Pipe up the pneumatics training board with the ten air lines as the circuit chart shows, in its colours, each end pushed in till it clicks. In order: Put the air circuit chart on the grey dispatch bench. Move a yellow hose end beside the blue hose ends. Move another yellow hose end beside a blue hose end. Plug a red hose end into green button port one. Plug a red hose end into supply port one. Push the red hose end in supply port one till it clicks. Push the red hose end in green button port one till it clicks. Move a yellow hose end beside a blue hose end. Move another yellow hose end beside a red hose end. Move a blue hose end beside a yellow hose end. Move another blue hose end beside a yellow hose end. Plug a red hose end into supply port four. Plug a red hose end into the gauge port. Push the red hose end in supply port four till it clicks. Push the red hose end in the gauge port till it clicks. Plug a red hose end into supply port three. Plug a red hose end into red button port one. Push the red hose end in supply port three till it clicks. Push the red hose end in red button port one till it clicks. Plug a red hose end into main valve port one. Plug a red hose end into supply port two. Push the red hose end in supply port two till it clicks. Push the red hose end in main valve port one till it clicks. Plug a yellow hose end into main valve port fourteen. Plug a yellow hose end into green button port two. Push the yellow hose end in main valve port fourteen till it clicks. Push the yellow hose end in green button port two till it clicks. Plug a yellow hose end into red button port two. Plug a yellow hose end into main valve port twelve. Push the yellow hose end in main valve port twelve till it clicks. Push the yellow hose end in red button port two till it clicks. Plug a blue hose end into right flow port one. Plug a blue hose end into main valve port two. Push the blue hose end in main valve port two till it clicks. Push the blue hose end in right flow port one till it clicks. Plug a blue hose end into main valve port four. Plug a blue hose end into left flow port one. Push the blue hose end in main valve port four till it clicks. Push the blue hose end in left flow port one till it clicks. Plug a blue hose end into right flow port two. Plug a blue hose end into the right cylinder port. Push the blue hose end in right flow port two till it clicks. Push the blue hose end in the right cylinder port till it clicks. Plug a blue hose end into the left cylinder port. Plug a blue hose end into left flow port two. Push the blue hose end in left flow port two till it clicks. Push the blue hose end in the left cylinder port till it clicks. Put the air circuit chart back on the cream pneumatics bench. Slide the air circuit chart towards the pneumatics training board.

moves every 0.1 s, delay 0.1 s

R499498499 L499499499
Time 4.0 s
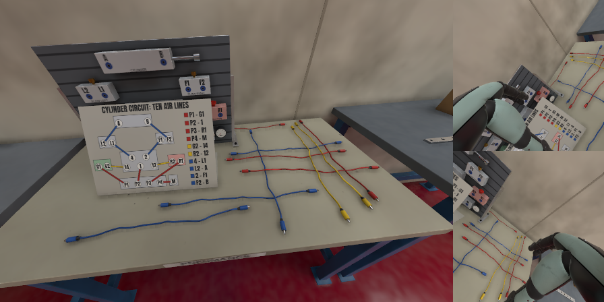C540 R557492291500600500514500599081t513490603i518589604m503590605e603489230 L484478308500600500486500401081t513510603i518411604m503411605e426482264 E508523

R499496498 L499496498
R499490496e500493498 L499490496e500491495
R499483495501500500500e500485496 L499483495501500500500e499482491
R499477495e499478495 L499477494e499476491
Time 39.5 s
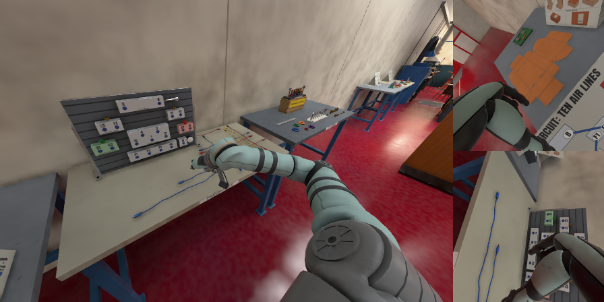C535 R484598361510582556402500518049t513497604i513580605m505537562e574577334 L325577249515599506585484551047t513503604i513425603m505464562e377540195 E462531

R489500503500509500500t500510489i500490490 L523492519494523500500t500489489i501510494
R489500504501509500500t500511493i500490495 L525492520493524499500t501489493i501511497
R489499503501509500500t501511496i501490498 L525491520493523499500t501490497
R489500503500509500500i501495500 L525491519494523500500i500505500
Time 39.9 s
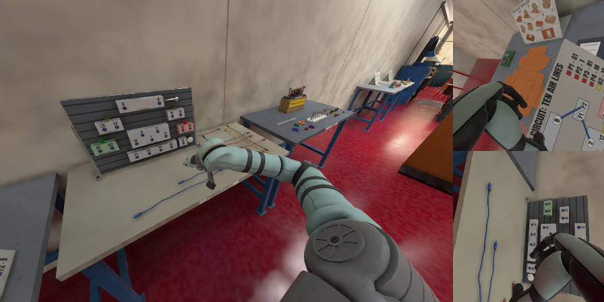C535 R479599362518582555405500531028t513511592i513566592m505537562e565580336 L334574258514599491597488521027t513489592i514436592m505464562e377540196 E462531

R489500503500509500500t501504499i501495500 L525492519494524501500i500504500
R489499503500509500500t500501500i500496500 L525492519494524502500t500499500
R489500503500509500500i500497500 L524492519494523503500
R489500503501509501500t500501500 L525492519494523503500t500497500i500501500
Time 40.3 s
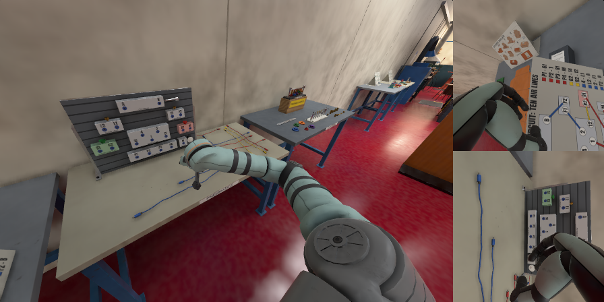C535 R473600364526582551411501545016t514518591i514558592m505537562e553582338 L346571267504597476598491482017t514482591i514442592m505464562e377539200 E462531

R489499503501509501500i500499500 L525492519495523504500t500500499i500501500
R490500504500509500500t500505499i501494498m500500499 L526491519495523504500t500496498i501505498m500500499
R490500504500509500500t500502500i500499500m501500500 L526492519495523504500t500498500i500501500m500499500
R489500503500509500500t500505499i500496499 L525492518496523504500t500496500i500504499m500500499e500508511
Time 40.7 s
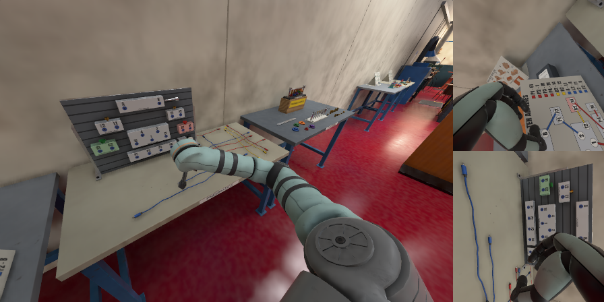C535 R469600366533582546418500558012t514521590i515555591m505536562e543583337 L356568276488594469586494449013t514480590i515445591m505464562e377540204 E462531

R489499503500509500500t500500501i499503501m500500501 L525492518496523504500t500499501i499498501m500500501
R489499503501509500500 L525492518496523505500
R489500504501509500500t500499500 L526492518498524506500
R489500504500509501500i500501500 L526492517499524506500i500499500
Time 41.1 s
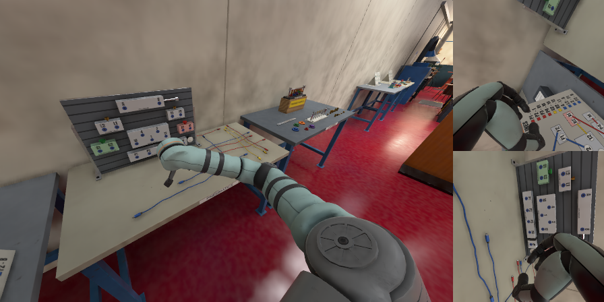C535 R464601368540582542427500569012t514522591i514557592m505536563e534584336 L367565284469591471563496422012t514478590i514444592m505464563e377542209 E462531

R490500503500509501500 L526493516499523507500
R490500503501509500500 L526492517499523507500
R489499503501508500500 L525492517499523506500
R490499503500508500500 L522493515499522506500
